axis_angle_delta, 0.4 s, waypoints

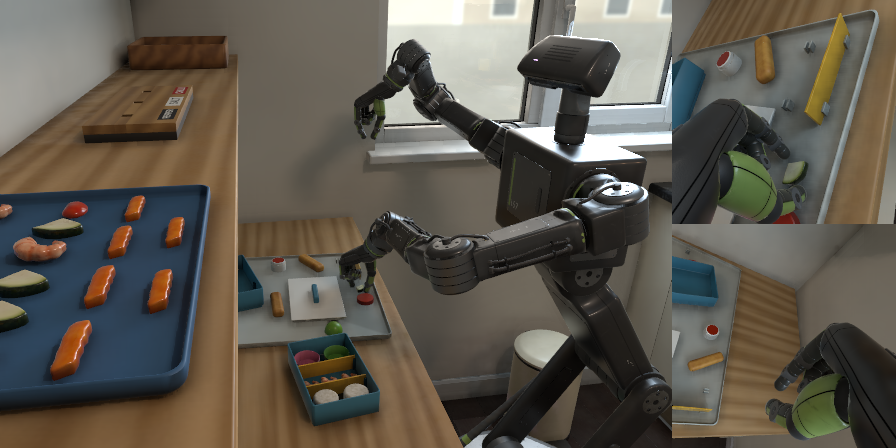R 379 -334 375, 0 1 -100, 90 -43 0, 2, tips 15 35 124, 16 59 126, 7 44 74, -10 41 66, -21 39 59. L 433 -179 19, -1 0 -100, -66 75 0, 17, tips 15 -25 125, 15 -68 125, 6 -44 75, -10 -40 66, -22 -39 60. Base. Camera 725 1058 740, -17 -90 -40, -98 18 0

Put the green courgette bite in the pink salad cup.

right position: 0.0 0.0 0.0; gripper: 0.2; thumb: 0.0 -0.1 0.0; index: 0.0 0.0 0.0; middle: 0.0 0.0 0.0; ring: 0.0 0.0 0.0; little: 0.0 0.0 0.0
left position: -0.1 0.1 0.1; rotation: 0.24 0.34 0.91 0.1; gripper: 1.0; thumb: 0.1 -0.7 -0.1; index: 0.0 0.4 0.0; middle: 0.0 0.0 -0.1; ring: 0.0 0.0 0.0; little: 0.0 0.0 -0.1
base: 0.0 0.0 0.0
